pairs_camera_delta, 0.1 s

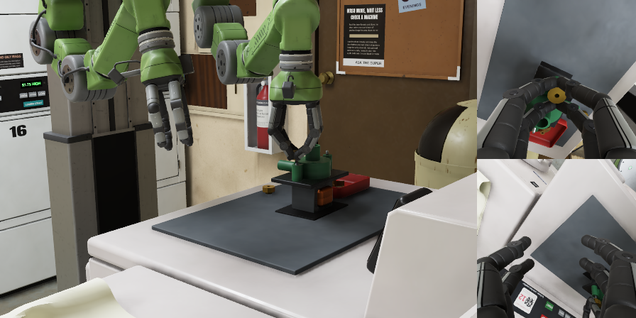R -106 -34 1078, 20 98 -3, 2 3 100, 68, tips 18 -42 147, 18 42 147, -18 42 146, -18 -42 147. L 106 -14 1182, 2 98 22, -96 -4 28, 0, tips 19 6 145, 18 -5 145, -18 -6 146, -18 5 146. Base. Camera 378, -2 -98 -22

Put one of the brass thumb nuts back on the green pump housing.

R: position x=+0 y=+0 z=+0 grip=+1 thumb thumb_x=+0 thumb_y=-1 thumb_z=+0 middle middle_x=+0 middle_y=+1 middle_z=+0 ring ring_x=+0 ring_y=-1 ring_z=+0 | L: position x=+1 y=+4 z=+0 thumb thumb_x=+0 thumb_y=-9 thumb_z=-4 index index_x=+0 index_y=+15 index_z=-7 middle middle_x=+0 middle_y=+16 middle_z=-8 ring ring_x=+0 ring_y=-17 ring_z=-9 | base forward=+0 left=+0 turn_left=+0.0
